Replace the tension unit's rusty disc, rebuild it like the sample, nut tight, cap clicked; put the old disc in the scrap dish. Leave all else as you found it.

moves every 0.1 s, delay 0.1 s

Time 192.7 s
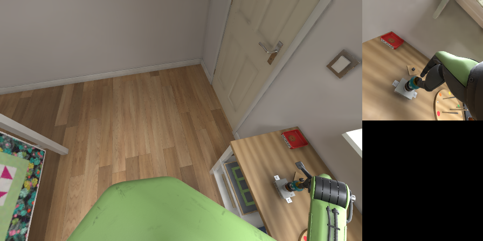C559 R625658271500600500596500527007t515531624i515563625m506544572r490541563e577623195

hold
hold
hold
R500503500
R500505501500499500500
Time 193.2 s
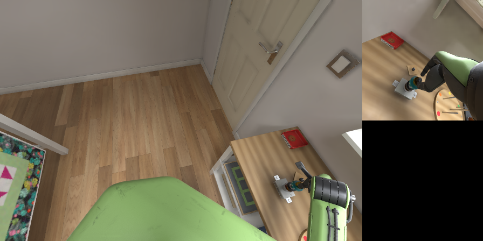C559 R625658271500600500596500527010t515529624i515565625m507544574r490540566e577623195

R499505500
R500503500500499500500
R500502500
hold
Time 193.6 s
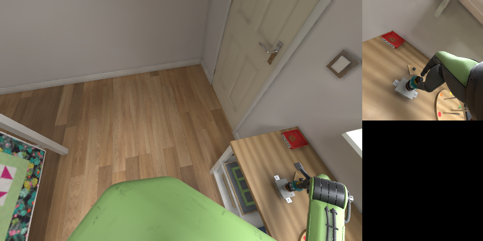C559 R625660271500600500596500528010t515529624i515565625m507544574r490540566e576623195

hold
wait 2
R499499500500499500500t500504500i500496500
Rt500505500i500495500
Ri500495500
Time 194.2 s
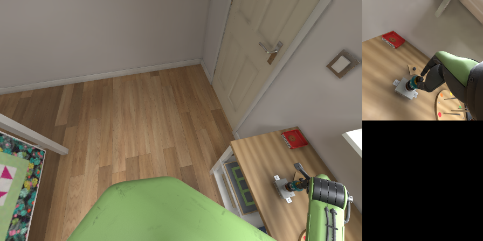C559 R625660271500600500596500529009t515529624i515564626m507544574r490540566e576623194

Rt500504500i500494500
Rt501500500i500497500
Rt501504499i501495498m500500499r500500499
Rt501505498i501494497m500500497r500500497
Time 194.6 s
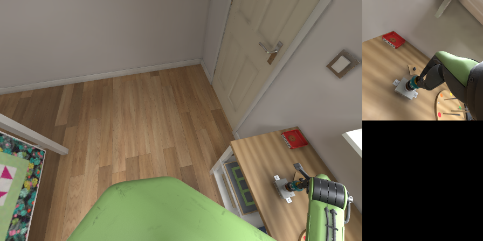C559 R625660271500600500596500529004t515533625i515560626m507544574r490540566e576623194

R500499500t500507498i501493498
R500498500500501500500m500500497r500500497
R500497500m500500497r500500497
R500497500m500500497r500500497
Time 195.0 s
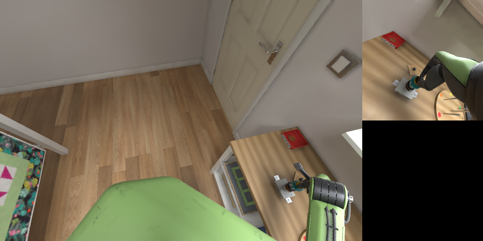C559 R625660271500600500596500529002t515534624i516559626m507544571r490540563e576623194

Rm500500497
Rm500500497r500501498
hold
hold
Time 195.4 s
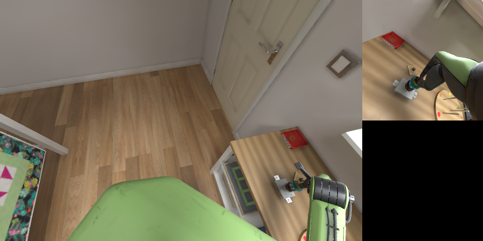C559 R625659271500600500596500528002t515534624i516559626m507544568r490540560e577623195

R500501501
R500502500
R500502500
hold
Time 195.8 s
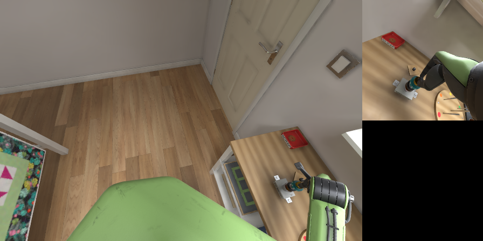C559 R625660271500600500596500528002t515534624i516559626m507544567r490541560e577623195

hold
Rt500511497i502488496r500501500
Rt503528488i506472486m500500501
Rt506545473i510457470m499500500
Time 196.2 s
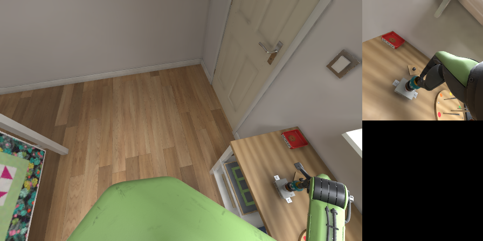C559 R625660271500600500596500529002t515534624i516559626m507544567r490541560e577623195

Rt509552463i513451460m500500498r500501498
hold
Rt510550465m500500497r500501497
R502502500t510547467i513449459m500501498
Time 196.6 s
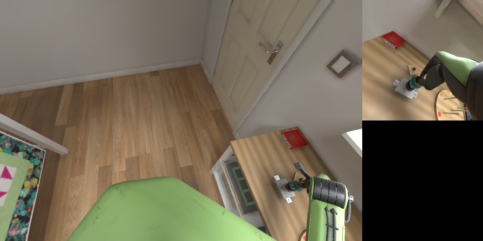C559 R625660271500600500596500528000t514539622i516561625m507544565r490543558e577623195

R504507500500499500500t510544468i514447457m500501498
R506513498500498500500
R507518497
R508521497499499501500t509547466i512449462
